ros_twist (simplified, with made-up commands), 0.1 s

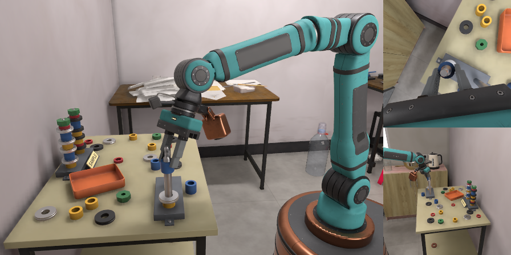R 731 342 151, 29 29 -91, 71 -71 0, 33. Camera 668 1002 489, 1 -94 -35, -100 0 -1

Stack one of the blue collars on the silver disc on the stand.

twist: {linear: {x: 0.001, y: 0.001, z: -0.135}, angular: {x: 0.00, y: 0.00, z: 0.00}}
gripper: {position: 0.023}
